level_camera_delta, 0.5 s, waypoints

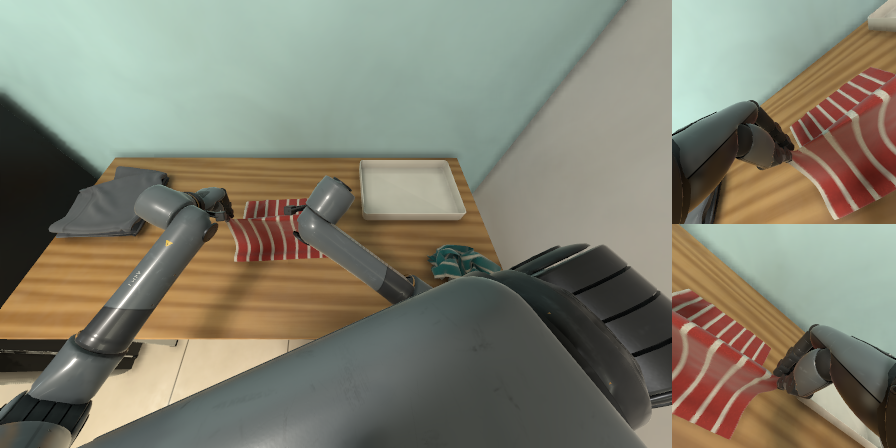R -29 527 378, 0 100 3, -3 -3 100, 0, tips 11 37 123, 24 48 124, 6 53 126, -13 47 121. L -315 539 366, 0 100 3, 3 3 -100, 0, tips 14 -41 124, 24 -51 125, 6 -51 125, -13 -47 121. Base. Head -22 58. Camera 1486, 0 85 53, 100 0 0

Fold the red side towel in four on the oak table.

R495536541497499501500t512541477i498477487m500484491r500500500 L496535535498499501500t509458476i498527486m500513493r500500500 B500500500 E501500
